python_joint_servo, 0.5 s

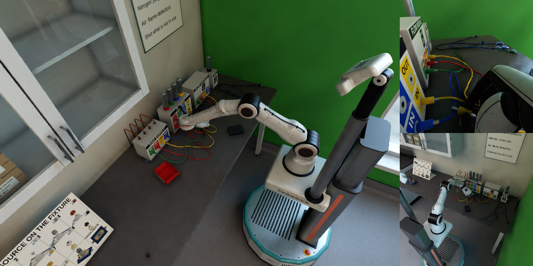R joints -11 53 73 -77 84 146, 780 -76 866, 48 -30 -83, -52 -86 1, 0, tips 24 53 154, 26 80 156, 9 62 93, -14 58 83, -30 58 75. Torso joints 507. Base. Camera 70 903 2049, 39 -55 -73, -86 -51 -7
arm.servo_j([-0.187, 0.920, 1.280, -1.345, 1.462, 2.543])
arm.gripper.move(0.000)
arm.move_thumb(0.024, 0.053, 0.154)
arm.move_index(0.026, 0.080, 0.156)
arm.move_middle(0.009, 0.062, 0.093)
arm.move_ring(-0.014, 0.058, 0.083)
arm.move_little(-0.030, 0.058, 0.075)
torso.move(0.507)
base.move(0.000, 0.000, 0.000)

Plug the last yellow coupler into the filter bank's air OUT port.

arm.servo_j([-0.187, 0.876, 1.285, -1.346, 1.492, 2.500])
arm.move_thumb(0.029, 0.085, 0.134)
arm.move_index(0.033, 0.049, 0.135)
arm.move_middle(0.009, 0.064, 0.090)
arm.move_ring(-0.014, 0.060, 0.080)
arm.move_little(-0.030, 0.058, 0.073)
